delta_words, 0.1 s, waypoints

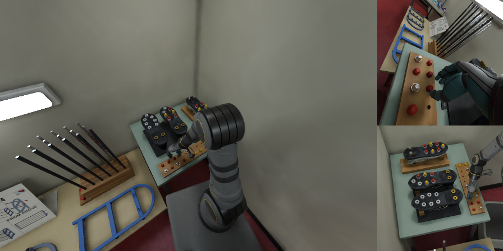R -80 654 348, 0 100 0, -100 0 4, 25, tips 13 21 104, 20 58 105, 5 58 105. Base. Camera 1490, 0 75 66, 100 0 0

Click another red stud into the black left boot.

R down 11 away 1 tipaway 0 open 1t500500500i499500500m500500500
